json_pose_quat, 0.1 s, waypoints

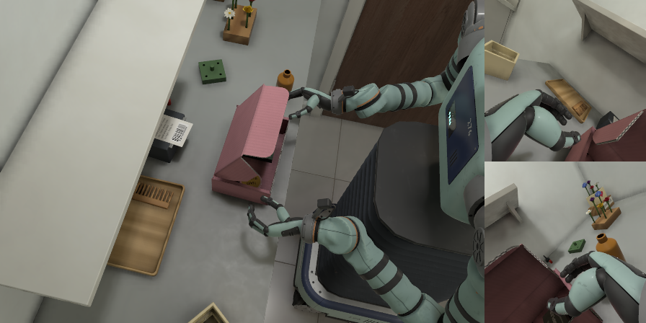R 414 -142 122, 72 66 -21, 62 -75 -21, 38, tips 13 14 104, 17 64 106, 3 65 105. L 437 134 115, 72 -66 -21, -63 -75 21, 22, tips 13 -22 104, 18 -57 105, 3 -57 105. Base. Camera 444 496 982, 5 -47 -88, -98 -21 5
{"right": {"position": [0.414, -0.142, 0.122], "rotation": [0.288, -0.753, -0.200, -0.557], "gripper": 0.038, "thumb": [0.013, 0.014, 0.104], "index": [0.017, 0.064, 0.106], "middle": [0.003, 0.065, 0.105]}, "left": {"position": [0.437, 0.134, 0.115], "rotation": [0.290, 0.751, -0.205, 0.557], "gripper": 0.022, "thumb": [0.013, -0.022, 0.104], "index": [0.018, -0.057, 0.105], "middle": [0.003, -0.057, 0.105]}, "base": [0.000, 0.000, 0.000]}

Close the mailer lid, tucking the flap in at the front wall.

{"right": {"position": [0.404, -0.141, 0.124], "rotation": [0.287, -0.753, -0.204, -0.555], "middle": [0.003, 0.066, 0.105]}, "left": {"position": [0.436, 0.135, 0.116], "rotation": [0.291, 0.751, -0.206, 0.556]}, "base": [0.000, 0.000, 0.001]}
